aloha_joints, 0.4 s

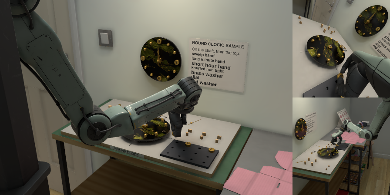R joints 49 17 87 34 -87 -64, 517 -315 916, 1 0 -100, 95 32 1, 7, tips 22 36 129, 24 71 131, 8 53 81, -13 50 72. Torso joints 768. Base. Camera -572 -467 1517, 90 22 -38, 23 -97 -2
[0.852, 0.292, 1.510, 0.594, -1.525, -1.125, 0.06, 0.022, 0.036, 0.129, 0.024, 0.071, 0.131, 0.008, 0.053, 0.081, -0.013, 0.050, 0.072, 0.768, 0.000, 0.000, 0.000]

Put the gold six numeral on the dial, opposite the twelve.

[0.741, 0.159, 1.731, 0.555, -1.540, -0.975, 0.00, 0.022, 0.039, 0.127, 0.025, 0.067, 0.129, 0.008, 0.053, 0.080, -0.013, 0.050, 0.071, 0.768, 0.000, 0.000, 0.000]
